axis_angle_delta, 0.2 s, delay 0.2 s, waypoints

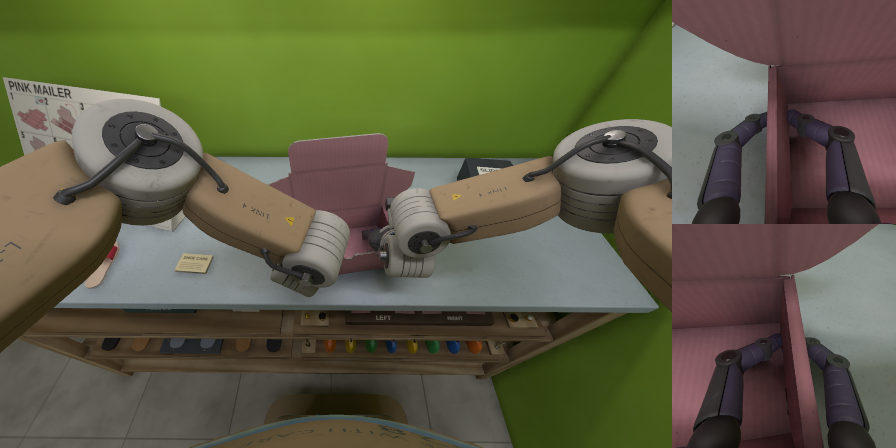R 502 -112 15, 74 0 -67, 3 -100 4, 3, tips 0 -8 142, 0 12 145. L 472 88 26, 73 15 -67, 16 -99 -5, 7, tips 0 10 142, 0 -14 143. Base. Head 0 50. Camera 97 0 528, 64 0 -77, 0 -100 0

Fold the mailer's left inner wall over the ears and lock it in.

right position: -0.2 -0.1 -0.8; rotation: -0.29 0.93 0.23 1.0; gripper: 0.0; thumb: 0.0 1.0 -0.5; index: 0.0 -2.5 -1.2
left position: -0.3 -0.3 -1.5; rotation: -0.65 0.74 -0.16 0.7; gripper: 0.0; thumb: 0.0 -0.3 -0.1; index: 0.0 1.3 -0.4
base: 0.0 0.0 0.0
